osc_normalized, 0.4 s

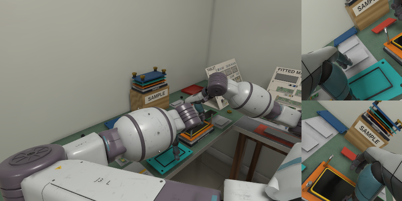R 646 -322 947, -2 -11 -99, 100 2 -2, 83, tips 21 6 153, 33 109 154, 9 110 155. L 599 -62 917, 1 0 -100, -100 -1 -1, 118, tips 22 11 153, 34 -126 155, 9 -127 155. Base. Camera 151 390 1466, 69 -58 -44, -65 -76 -3

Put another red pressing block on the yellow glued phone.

[0.494, -0.247, -0.034, 0.040, -0.005, 0.003, -0.40, 0.000, 0.000, 0.000, 0.000, 0.000, 0.000, 0.000, 0.000, 0.000, 0.000, 0.000, 0.000, 0.000, 0.000, 0.000, -0.98, 0.000, 0.000, 0.000, 0.000, 0.000, 0.000, 0.000, 0.000, 0.000, 0.000, 0.000, 0.000]
